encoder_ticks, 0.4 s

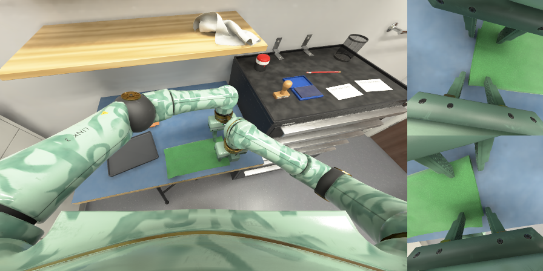R joints 36 26 -58 117 85 -130 101, 356 -94 834, 6 5 -100, 21 -98 -3, 46. L joints 78 -9 -99 52 118 -95 -77, 449 -77 835, -20 -1 -98, -20 98 3, 43. Torso joints 343. Base. Head 0 58. Camera 132 0 1365, 53 0 -85, 0 -100 0
2453,2342,1390,3381,3018,564,3201,46,2935,1940,921,2644,3387,971,1169,43,343,0,0,2048,2047,2708

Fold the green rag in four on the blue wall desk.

2452,2340,1388,3378,3012,564,3200,46,2933,1953,921,2658,3386,971,1170,31,343,0,0,2048,2047,2708
